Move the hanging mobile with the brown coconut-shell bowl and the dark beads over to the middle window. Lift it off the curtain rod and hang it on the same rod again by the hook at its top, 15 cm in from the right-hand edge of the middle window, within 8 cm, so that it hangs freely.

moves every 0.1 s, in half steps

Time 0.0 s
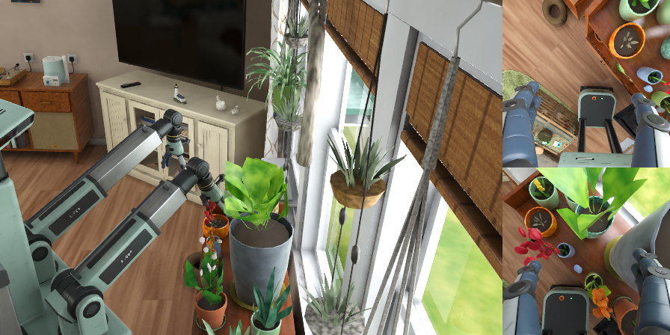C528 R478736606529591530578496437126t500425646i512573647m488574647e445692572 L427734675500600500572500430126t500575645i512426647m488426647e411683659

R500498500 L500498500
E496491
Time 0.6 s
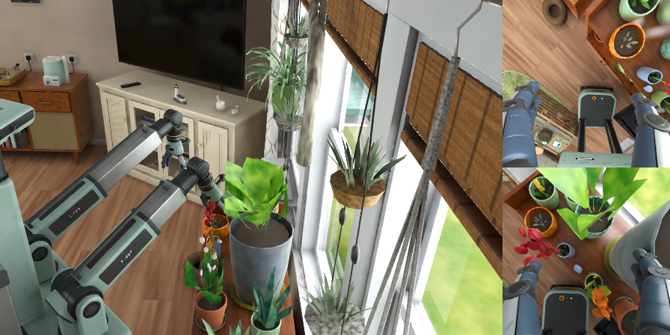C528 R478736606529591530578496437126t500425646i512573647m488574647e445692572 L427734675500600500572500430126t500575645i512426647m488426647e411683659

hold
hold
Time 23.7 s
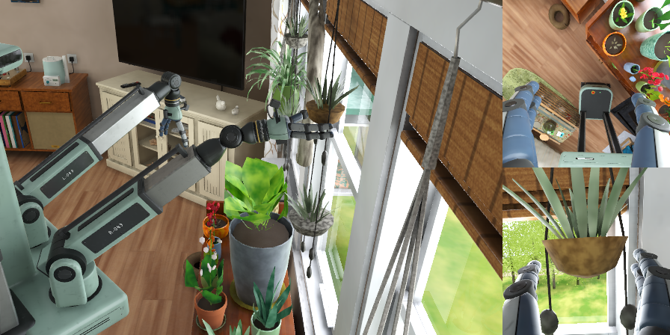C528 R549609528597477501501500400126t500425646i512574647m488574647e469637523 L427695675500600500572500430126t500575645i512426647m488426647e411644659

R402522496
R404522498
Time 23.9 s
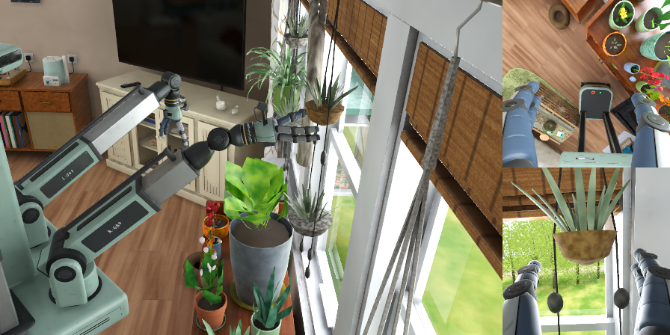C528 R540611528597477501501500400126t500425646i512574647m488574647e461640522 L427695675500600500572500430126t500575645i512426647m488426647e411644659

R413518499
R427516498
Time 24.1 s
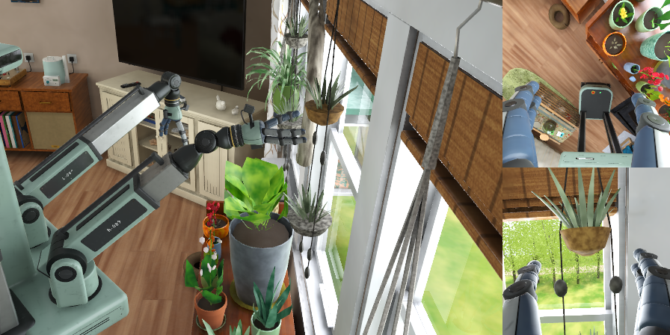C528 R532613528597477501501500400126t500425646i512574647m488574647e454643522 L427695675500600500572500430126t500575645i512426647m488426647e411644659

R445510499
R462508500
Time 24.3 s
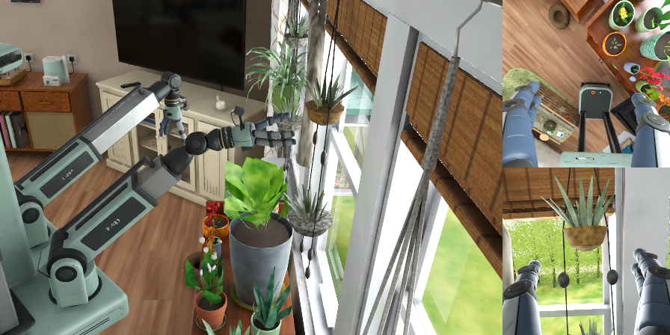C528 R526614527597477501501500400126t500425646i512574647m488574647e448644522 L427695675500600500572500430126t500575645i512426647m488426647e411644659

hold
R492500499
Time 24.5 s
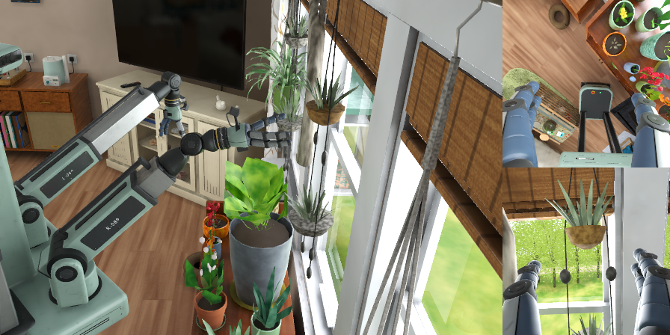C528 R524615528597477501501500400126t500425646i512574647m488574647e446645522 L427695675500600500572500430126t500575645i512426647m488426647e411644659

hold
hold
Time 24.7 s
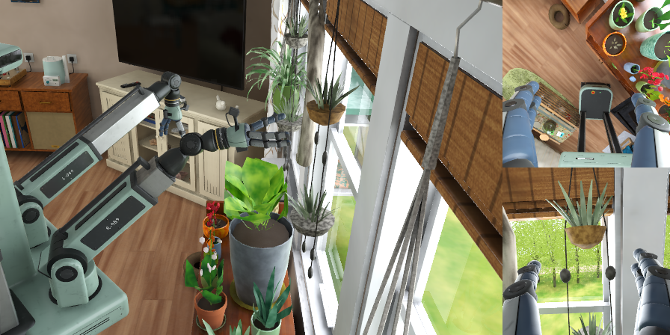C528 R524615527597477501501500400126t500425646i512574647m488574647e446645522 L427695675500600500572500430126t500575645i512426647m488426647e411644659

hold
R498498500
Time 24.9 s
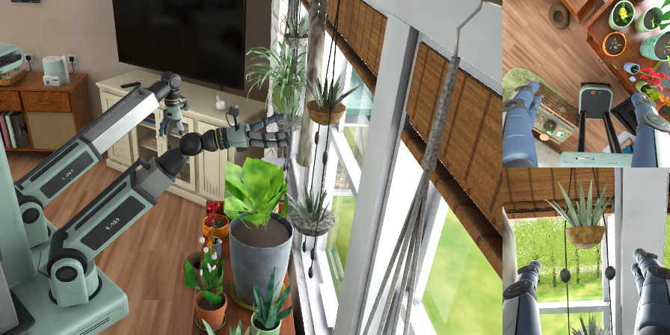C528 R524615527597477501501500400126t500425646i512574647m488574647e446645522 L427695675500600500572500430126t500575645i512426647m488426647e411644659

hold
hold
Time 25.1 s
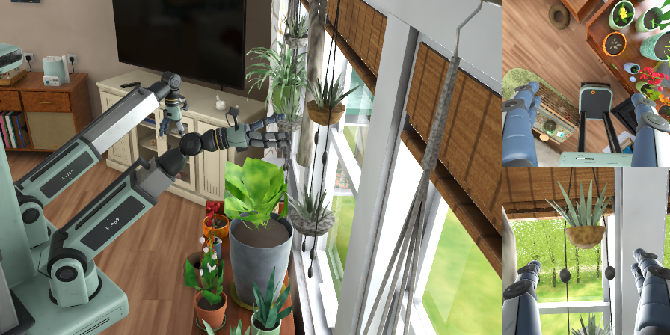C528 R524615527597477501501500400126t500425646i512574647m488574647e446645522 L427695675500600500572500430126t500575645i512426647m488426647e411644659

hold
hold
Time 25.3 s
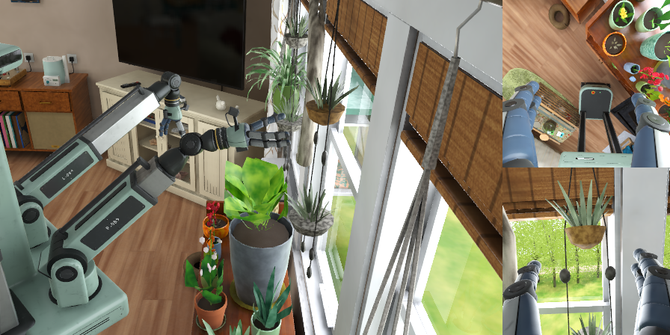C528 R524615527597477501501500400126t500425646i512574647m488574647e446645522 L427695675500600500572500430126t500575645i512426647m488426647e411644659

hold
hold
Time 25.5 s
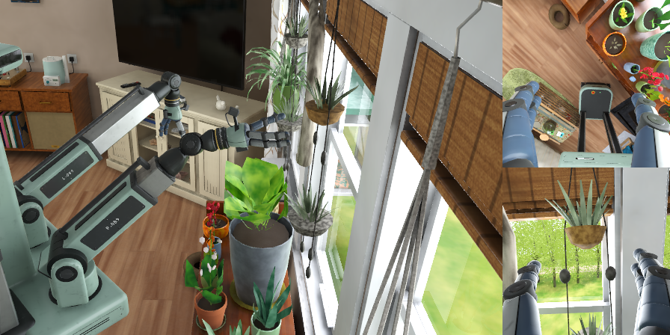C528 R524615527597477501501500400126t500425646i512574647m488574647e446645522 L427695675500600500572500430126t500575645i512426647m488426647e411644659

hold
hold
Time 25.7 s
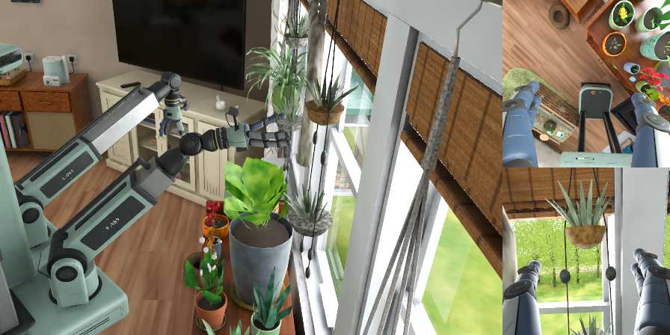C528 R524615527597477501501500400126t500425646i512574647m488574647e446645522 L427695675500600500572500430126t500575645i512426647m488426647e411644659

hold
hold
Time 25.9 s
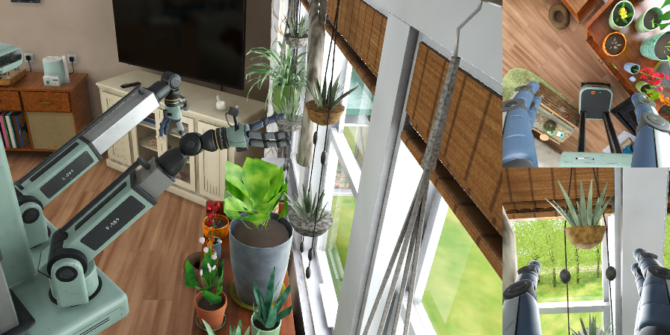C528 R524615527597477501501500400126t500425646i512574647m488574647e446645522 L427695675500600500572500430126t500575645i512426647m488426647e411644659

hold
hold
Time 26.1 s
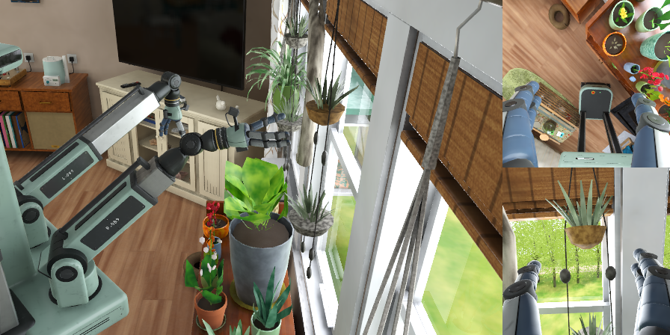C528 R524615527597477501501500400126t500425646i512574647m488574647e446645522 L427695675500600500572500430126t500575645i512426647m488426647e411644659

done
